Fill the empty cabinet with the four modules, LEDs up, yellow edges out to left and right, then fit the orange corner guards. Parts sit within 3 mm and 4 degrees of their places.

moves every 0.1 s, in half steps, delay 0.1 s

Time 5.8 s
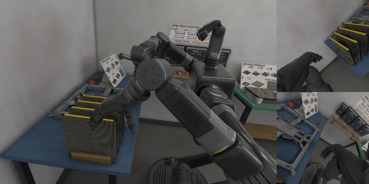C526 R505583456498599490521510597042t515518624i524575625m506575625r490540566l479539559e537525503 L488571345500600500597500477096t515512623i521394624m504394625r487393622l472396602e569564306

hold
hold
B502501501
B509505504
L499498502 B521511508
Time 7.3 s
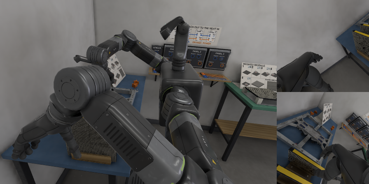C526 R458583431500599490510510599042t515518624i524575625m506575625r490540566l479539559e485524483 L454571319501600500599499488096t515512623i521394624m504394625r487393622l472396602e540564290

hold
hold
hold
hold
hold
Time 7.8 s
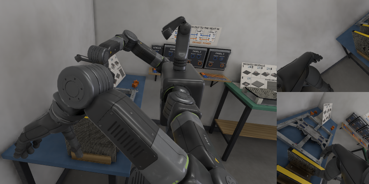C526 R459583432499599490510510599042t515518624i524575625m506575625r490540566l479539559e485525482 L455571319500600500599500488096t515512623i521394624m504394625r487393622l472396602e540564290

hold
hold
hold
hold
R500510500
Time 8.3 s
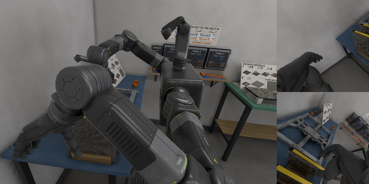C526 R459583432499599490510510599042t515518624i524575625m506575625r490540566l479539559e485525483 L455571319500600500599500488096t515512623i521394624m504394625r487393622l472396602e539564290

R498522500
R498536500e484530500
R498546500e478544503
R500552502e480542501
R500550502e486532500
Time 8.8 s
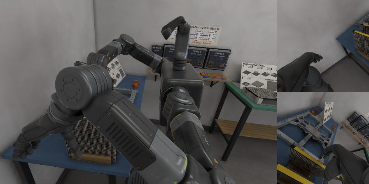C526 R458593431499599490510510599042t515518624i524575625m506575625r490540566l479539559e481532483 L455571319500600500599500488096t515512623i521394624m504394625r487393622l472396602e540564290

R500538502e490524499
R502526502e490526499
R502512502
hold
R500498502
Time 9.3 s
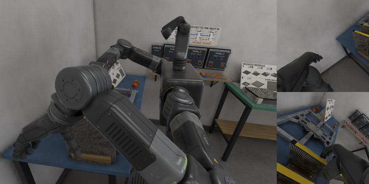C526 R458599431499599490510510599042t515518624i524575625m506575625r490540566l479539559e479537483 L455571319500600500599500488096t515512623i521394624m504394625r487393622l472396602e540564290

hold
Rt500503500i500497500m500497500
Rt500505500i500495500m500495500
Ri500495500m500495500
Rt500504500i500495500m500495500
Rt500504500i500495500m500495500
Rt500504500i500495500m500495500
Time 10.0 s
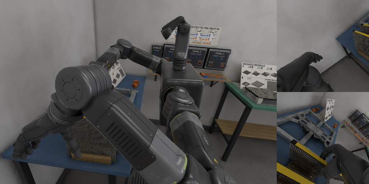C526 R458599431499599490510510599030t515524624i524568625m506569625r490540566l479539559e479537483 L455571319500600500599500488096t515512623i521394624m504394625r487393622l472396602e540564290

Rt500505500i500495500m500495500
Rt500505500i500495500m500495500
Rt500505500i500495500m500495500
Rt499505500i500495500m500495500
Rt499505500i500495500m500495500
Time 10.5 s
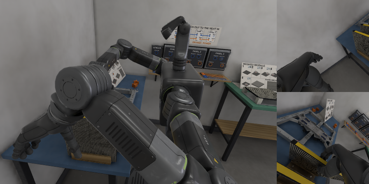C526 R458599431499599490510510599015t515531625i524560626m506560626r490540566l479539559e479537483 L455571319500600500599500488096t515512623i521394624m504394625r487393622l472396602e540564290

Rt500500499i500498500m500497500
Rt501513496i499495498m499495497r500500499
Rt503525491i498490496m499491495r500500497l500500497
R502498502t504533486i497486494m499487493
R502490502t504531487m499486493r500500497
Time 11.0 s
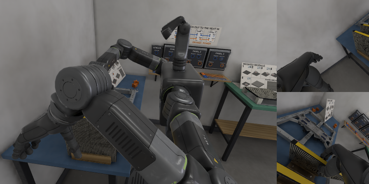C526 R458599431499599490510510599010t515533624i524558625m506558625r490540564l479540557e479537483 L455571319500600500599500488096t515512623i521394624m504394625r487393622l472396602e540564290

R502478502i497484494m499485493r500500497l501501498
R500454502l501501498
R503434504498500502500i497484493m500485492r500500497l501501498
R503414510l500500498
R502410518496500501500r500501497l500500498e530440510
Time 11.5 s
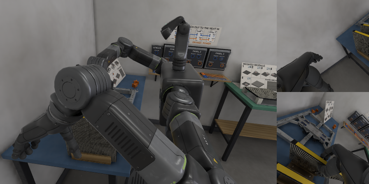C526 R458590431499599489509511599010t515533624i524558626m506558625r490540560l479541554e482531484 L455571319500600500599500488096t515512623i521394624m504394625r487393622l472396602e540564290

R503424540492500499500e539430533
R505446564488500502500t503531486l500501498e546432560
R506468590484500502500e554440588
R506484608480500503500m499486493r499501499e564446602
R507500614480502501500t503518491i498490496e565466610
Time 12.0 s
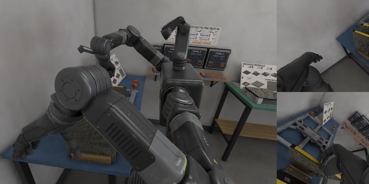C526 R459575446497598480509520597000t515546620i523552623m505550621r490541557l478541551e495515503 L455571319500600500599500488096t515512623i521394624m504394625r487393622l472396602e539564290

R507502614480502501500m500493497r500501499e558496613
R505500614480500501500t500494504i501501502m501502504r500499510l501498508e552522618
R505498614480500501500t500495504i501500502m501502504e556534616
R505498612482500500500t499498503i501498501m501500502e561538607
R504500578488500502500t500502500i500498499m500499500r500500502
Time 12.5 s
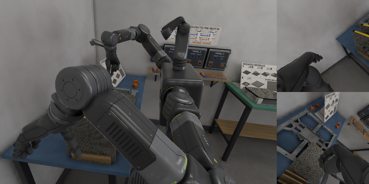C526 R461575475496592461509539592000t516542624i524553626m506551625r490540565l479539558e511519533 L455571319500600500599500488096t515512623i521394624m504394625r487393622l472396602e540564290

Rt501515494i498491496m499492496r500500498l500500499
Rt501517493i498491496m499491495r500500497l500500497
R500498498500500500500t500507497i499495498m500496498r500500498l500500498
R500504498500496500500t500501500i500501501m501503501r500500499
R499512494502492502500t499480503i502518503m501516503r500500501l501500501
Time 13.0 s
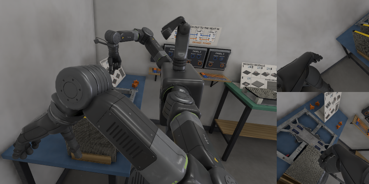C526 R461575481495590458509543590000t516544623i524551625m506550624r490540564l479539557e513521537 L455571319500600500599500488096t515512623i521394624m504394625r487393622l472396602e540564290

R498522482505484505500t500465503i502537502m501535503r500500502l500500502
R494532469507476507500t500461501i501534500m500537500
R494540458509470509500t500471498i498520498l500500502
R494546456510466511500i497512498m499515498r500500501
R494546456510464511500
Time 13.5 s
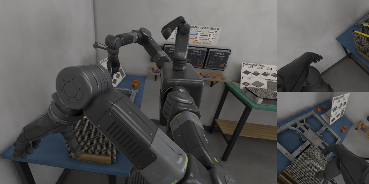C526 R460583474498593463488537592074t515501625i525590626m507591626r490540566l479539559e507522532 L455571319500600500599500488096t515512623i521394624m504394625r487393622l472396602e540564290

R494548458508466513500e472502471
R496548458506466513500
R499550460506464513500
R497552464506464513500
R497556466504464514500
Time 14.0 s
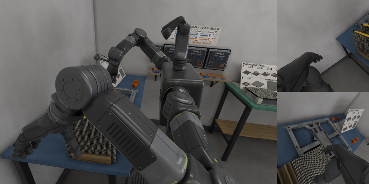C526 R459597463499595469455527585084t515497624i523596626m506597626r490540566l479539560e499524525 L455571319500600500599500488096t515512623i521394624m504394625r487393622l472396602e540564290

R500558470502466516500
R502558471502466516500
R502558471502464516500e476522483
R500558470500464514500e476524483
R500556470498466514500
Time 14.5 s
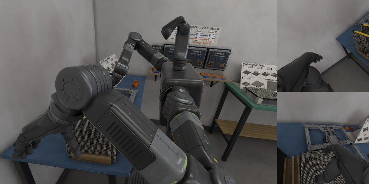C526 R458612454496596472427516567084t515497624i523596626m506597626r490540566l479539560e493531521 L455571319500600500599500488096t515512623i521394624m504394625r487393622l472396602e540564290

R500556472498466516500
R504554471498466514500
R506550467496464515500
R509542458494464515500
R514530454494466515500
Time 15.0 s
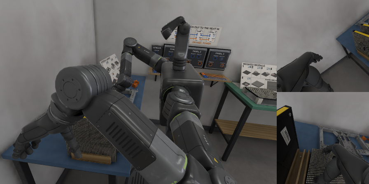C526 R459627445493594468408507540084t515497624i523596626m506597626r490540566l479539560e486542518 L455571319500600500599500488096t515512623i521394624m504394625r487393622l472396602e540564290

R519518449494466513500
R523512448494468513500
R520508457493474511500
R518506467495482507500e489512481
R512502482496490503500
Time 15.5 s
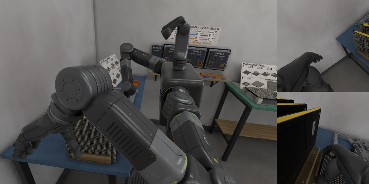C526 R463631432492592461401497513084t515497624i523596626m506597626r490540566l479539560e483548514 L455571319500600500599500488096t515512623i521394624m504394625r487393622l472396602e540564290

hold
hold
hold
R500500502t500499500i500501500m500501500
R500506502t500497500i500503500m500502500
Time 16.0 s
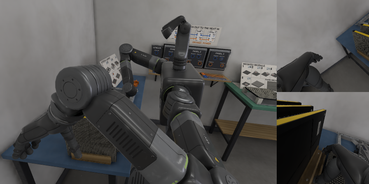C526 R464631430493591460401497510084t515497624i523596626m506597626r490540566l479539560e482548514 L455571319500600500599500488096t515512623i521394624m504394625r487393622l472396602e540563290

R500514502t500498500
R501524504500498502500
R499532506
R500532512
R500524518e503534524
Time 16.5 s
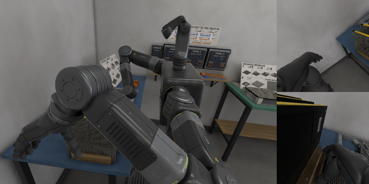C526 R464637431493591460401496510089t515495624i523599626m506598626r490540566l479539560e481554514 L455571319500600500599500488096t515512623i521394624m504394625r487393622l472396602e540563290

R501514526e512534541
R501506536e521532554
R501500550e533526564
R500500561502500500500e542524573
R499500567506498499500t497500500e551524576
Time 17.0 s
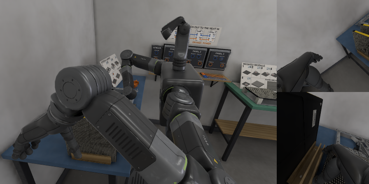C526 R464640440493592460401496510089t517495624i523599626m507599626r490540566l479539560e488562529 L455571319500600500599500488096t515512623i521394624m504394625r487393622l472396602e540564290

R495500571508498499500e556520573
R496500575512500498500e557518567
R496498575516500498500t496500500m499501500e554508557
R496500577518498498500m499501499e556506553
R497500579516498498500
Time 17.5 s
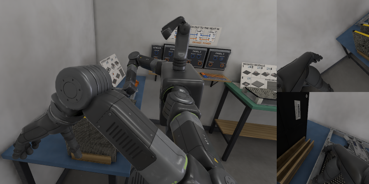C526 R464640458495595470400497508089t516495625i523599626m506599626r490540566l479539560e503566545 L455571319500600500599500488096t515512623i521394624m504394625r487393622l472396602e540564290

R496500577516498498500t496500500
R496498577518500498500t495500500e551496537
R494498577518500500500t495500499
R496500577516498498500t497500500i500501500m500499501
R497500579516498498500t499500500r500500499l500500499
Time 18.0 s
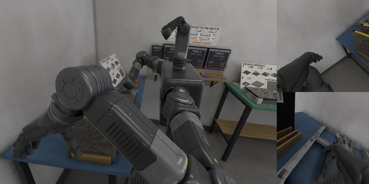C526 R463640479496599485400498507090t515494625i523599626m506599625r490540566l479539560e517564554 L455571319500600500599500488096t515512623i521394624m504394625r487393622l472396602e540564290

R496500577516498498500t500501500e552504523
R496500575518498498500i500499500r500500498
R496500577518498498500l500500499
R496500575516498498500
R497500569514500498500
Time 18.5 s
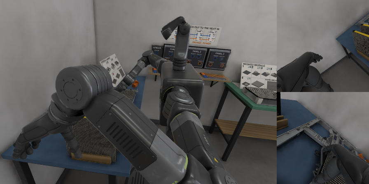C526 R462640499499600500400499505089t518495625i523599626m506599626r490540564l478539558e529564560 L455571319500600500599500488096t515512623i521394624m504394625r487393622l472396602e540564290

R496500559512500498500
R496500547510498499500e530508510
R498500533
R498500518504500499500
hold
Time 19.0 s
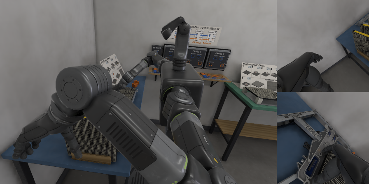C526 R462641511500600508400500505089t518495625i523599626m506598626r490540564l478539558e536565562 L456571319500600500599500488096t515512623i521394624m504394625r487393622l472396602e540564290

hold
hold
R500492498
R499484496i500501500
R502472498498504500500t498499500i500502500m500502500r500500501l501500501
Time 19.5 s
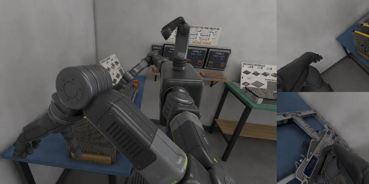C526 R462639511500600509400500505089t516495625i523599626m506598626r490540564l478539558e536564562 L455571319500600500599500488096t515512623i521394624m504394625r487393622l472396602e540564290

R504464501498510500500t499498500m500503500r500500502
R510464513498520500500i500501500l500500501
R514472526500528500500t500499500
R519480536498536500500
R521484538498538500500
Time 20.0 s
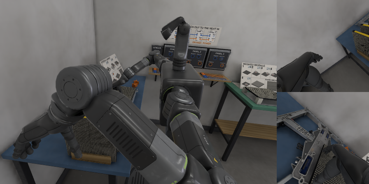C526 R465631515501600507403499525094t515492624i523601626m506601626r490540566l478539559e540563563 L456571319500600500599500488096t515512623i521394624m504394625r487393622l472396602e540564290

R521488539498540500500
R521490539498540500500
R523490539500540500500
R525492537500538500500
R527496535498540500500
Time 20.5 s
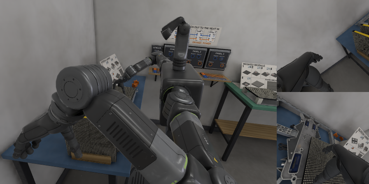C526 R471629525502600505418499557094t515492624i523601626m506601626r490540566l478539559e545564564 L456571319500600500599500488096t515512623i521394624m504394625r487393622l472396602e540564290

R529500534498540500500
R529500532500540500500
R530500530500540500500
R532500526500538500500
R533500524498538502500
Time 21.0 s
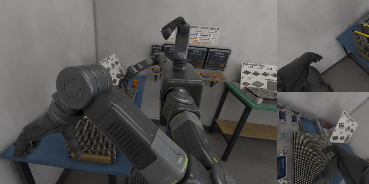C526 R479629533503600503444499583094t515492624i523601626m506601626r490540566l478539559e549565564 L456571319500600500599500488096t515512623i521394624m504394625r487393622l472396602e540564290

R535500522498540502500
R537502521500540500500
R539504517500538500500
R540506513500538500500
R542510509500540500500
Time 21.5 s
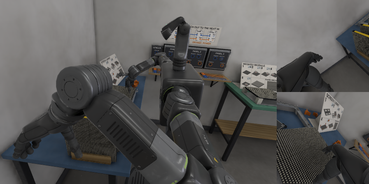C526 R490630538501600501477500597094t515492624i523601626m506601626r490540566l478539559e552566564 L456571319500600500599500488096t515512623i521394624m504394625r487393622l472396602e540564290

R541512507500540502500
R543512506500540502500
R545512504500538500500e504496501
R543516502500536500500
R534520501500530500500
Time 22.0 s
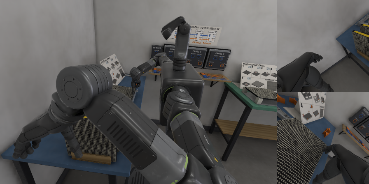C526 R501633539500600501512499599094t515492624i523601626m506601626r490540566l478539559e553566565 L456571319500600500599500488096t515512623i521394624m504394625r487393622l472396602e540564290

R526530501500522500500
R512532500500512500500
R504530501
R500522502
hold
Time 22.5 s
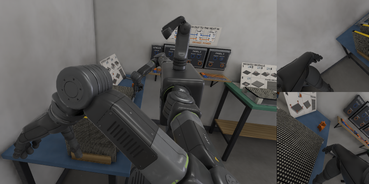C526 R505640539500600501522499597094t515492624i523601626m506601626r490540566l478539559e552567564 L456571319500600500599500488096t515512623i521394624m504394625r487393622l472396602e540564290

hold
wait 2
R498500500
R496500499
hold
R498500500
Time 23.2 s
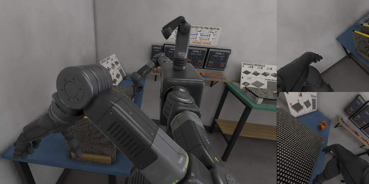C526 R505641538500600501522499598094t515492624i523601626m506601626r490540566l478539559e551567564 L456571319500600500599500488096t515512623i521394624m504394625r487393622l472396602e540564290

hold
hold
R494500503
R488498504
R480498505
R473498506
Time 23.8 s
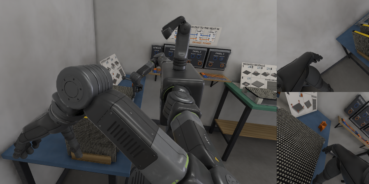C526 R503641539500600501522499598094t515492624i523601626m506601626r490540566l478539559e550567564 L456571319500600500599500488096t515512623i521394624m504394625r487393622l472396602e540564290

R461500507500500502500
R446498507501500504500
R432500507501500506500e453490494
R422500506501498508500i502500500
R418498507501498510500t502500500
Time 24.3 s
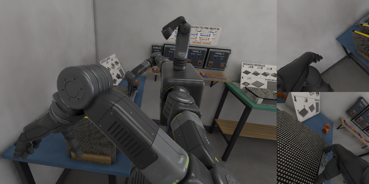C526 R488641541496600501522500598094t514493624i523602626m506601626r490540566l478539559e539566563 L456571319500600500599500488096t515512623i521394624m504394625r487393622l472396602e540564290

R420500509501498508500
R420500509501498508500t503499500
R422500508501496508500
R420498507501496510500
R420498507501498510500
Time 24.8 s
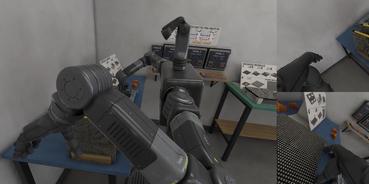C526 R468641543489599502520500598094t515492624i523601626m506601626r490540566l478539559e527565559 L456571319500600500599500488096t515512623i521394624m504394625r487393622l472396602e540564290

R422500508501498510500i502499500e455494480
R424500508501498508500i502499499
R436498507501498506500
R450500505501498504500
R466500505i501501500
